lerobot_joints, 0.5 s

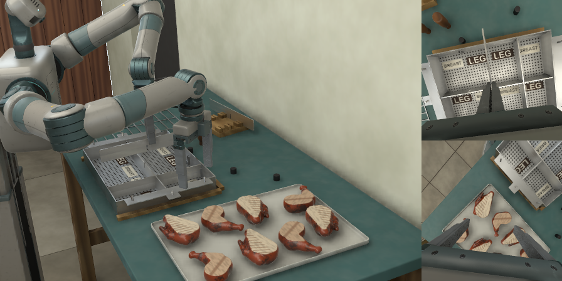R joints 114 65 -106 102 -79 94 -111, 560 -453 199, 0 0 -100, 56 83 0, 128. L joints 117 8 -113 120 -76 62 120, 434 -31 128, 3 1 -100, 27 -96 0, 2. Torso joints 771. Base. Camera 491 -1890 929, 7 91 -40, 99 -10 -5
{"right_j1.pos": 114.3, "right_j2.pos": 65.5, "right_j3.pos": -106.3, "right_j4.pos": 101.7, "right_j5.pos": -79.4, "right_j6.pos": 93.6, "right_j7.pos": -110.6, "right_grip.pos": 100, "left_j1.pos": 117.3, "left_j2.pos": 7.8, "left_j3.pos": -113.0, "left_j4.pos": 120.4, "left_j5.pos": -75.8, "left_j6.pos": 62.5, "left_j7.pos": 119.8, "left_grip.pos": 2, "t1.pos": 770.6, "forward.pos": 0.0, "left.pos": 0.0, "turn_left.pos": 0.0}

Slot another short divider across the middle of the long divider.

{"right_j1.pos": 114.3, "right_j2.pos": 65.5, "right_j3.pos": -106.3, "right_j4.pos": 101.7, "right_j5.pos": -79.4, "right_j6.pos": 93.6, "right_j7.pos": -110.6, "right_grip.pos": 100, "left_j1.pos": 115.8, "left_j2.pos": 5.2, "left_j3.pos": -114.1, "left_j4.pos": 120.5, "left_j5.pos": -78.0, "left_j6.pos": 60.6, "left_j7.pos": 125.7, "left_grip.pos": 0, "t1.pos": 770.5, "forward.pos": 0.1, "left.pos": 0.1, "turn_left.pos": 0.0}
